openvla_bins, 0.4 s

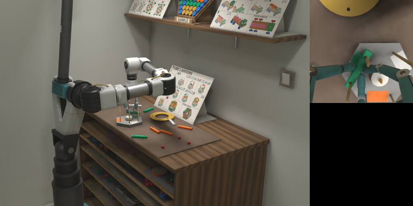R -134 54 2370, 0 95 32, -42 29 -86, 12, tips 0 -19 200, 7 5 199, -9 5 198. Base. Camera 863, 0 -95 -32

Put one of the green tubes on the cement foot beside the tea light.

128 136 131 128 128 128 0 128 128 128 128 128 128 128 128 128 128 128 128
